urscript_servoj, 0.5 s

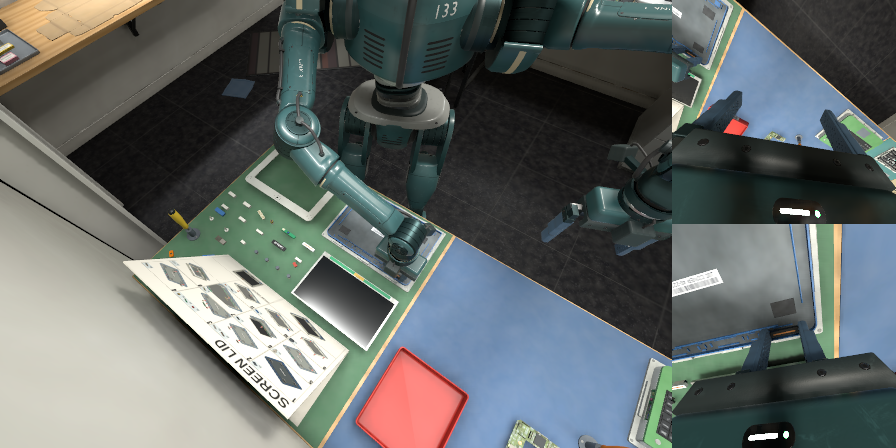R joints 76 -6 -110 60 -93 67 -87, 463 75 27, 0 1 -100, 40 91 1, 39. L joints 126 66 -123 101 -76 88 -149, 437 368 292, 0 0 -100, 0 100 0, 110. Torso joints 459. Base. Camera 755 20 802, -45 -15 -88, -23 97 -4
servoj([1.3261, -0.1068, -1.9190, 1.0434, -1.6259, 1.1689, -1.5219]) # right
rq_move(165) # right
servoj([2.1985, 1.1566, -2.1428, 1.7714, -1.3338, 1.5371, -2.6006]) # left
rq_move(0) # left
set_torso([0.459])
set_base([0.000, 0.000, 0.0000])

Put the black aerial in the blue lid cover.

servoj([1.3050, -0.1204, -1.9251, 1.0080, -1.6296, 1.1583, -1.5388]) # right
rq_move(188) # right
servoj([2.1957, 1.1538, -2.1432, 1.7660, -1.3328, 1.5356, -2.6037]) # left
